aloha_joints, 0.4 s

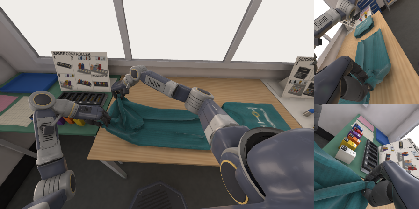R joints 12 71 -69 53 82 -53 -29, 641 35 950, 7 12 -99, 50 86 14, 1, tips 15 44 122, 20 60 126, 3 60 125, -13 55 122, -27 56 109. L joints 21 41 -19 84 68 -115 -69, 460 128 968, -2 -17 -99, 12 98 -17, 0, tips 14 -44 122, 16 -59 125, 4 -58 125, -13 -51 121, -28 -53 109. Torso joints 596. Base. Camera 109 -24 1454, 62 -21 -76, -32 -95 0
[0.367, 0.709, -0.324, 1.470, 1.180, -2.014, -1.200, 0.00, 0.014, -0.044, 0.122, 0.016, -0.059, 0.125, 0.004, -0.058, 0.125, -0.013, -0.051, 0.121, -0.028, -0.053, 0.109, 0.208, 1.232, -1.205, 0.931, 1.430, -0.930, -0.513, 0.01, 0.015, 0.044, 0.122, 0.020, 0.060, 0.126, 0.003, 0.060, 0.125, -0.013, 0.055, 0.122, -0.027, 0.056, 0.109, 0.596, 0.000, 0.000, 0.000]

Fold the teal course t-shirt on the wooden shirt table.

[0.367, 0.727, -0.318, 1.474, 1.214, -2.021, -1.165, 0.00, 0.020, -0.075, 0.104, 0.020, -0.036, 0.115, 0.005, -0.047, 0.120, -0.013, -0.052, 0.122, -0.027, -0.053, 0.109, 0.219, 1.242, -1.192, 0.947, 1.434, -0.939, -0.503, 0.00, 0.020, 0.073, 0.105, 0.020, 0.038, 0.116, 0.004, 0.050, 0.120, -0.012, 0.055, 0.122, -0.027, 0.056, 0.109, 0.596, 0.000, 0.000, 0.000]
